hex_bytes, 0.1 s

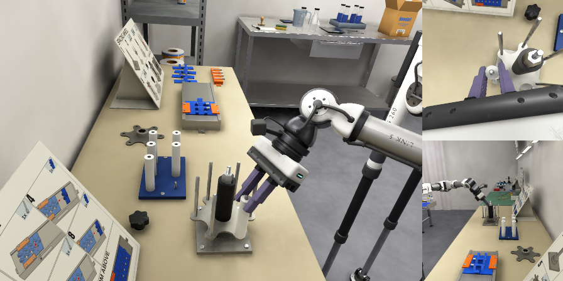R 98 407 448, -53 80 -27, -46 0 89, 22. Camera 546, 4 52 85, 100 -7 0

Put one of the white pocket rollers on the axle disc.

800800800800800800AF8
